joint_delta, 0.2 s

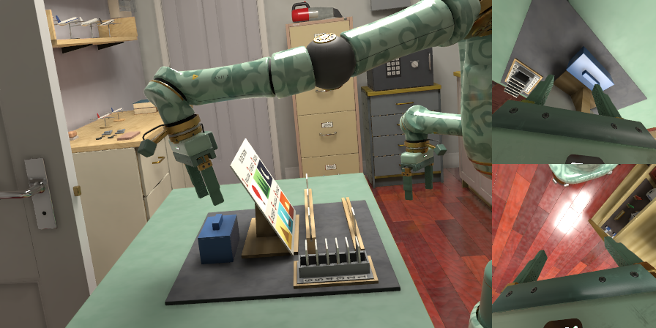R joints 10 -2 -15 91 40 -119 55, 384 -148 769, 0 0 -100, 0 100 0, 110. L joints 57 66 -43 41 120 -123 -99, 379 655 985, -13 -19 -97, 93 -35 -5, 74. Torso joints 400. Base. Camera -423 1314 1271, 71 -67 -22, -70 -70 -11

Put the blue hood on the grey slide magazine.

L514438507472425512299500 B500500500
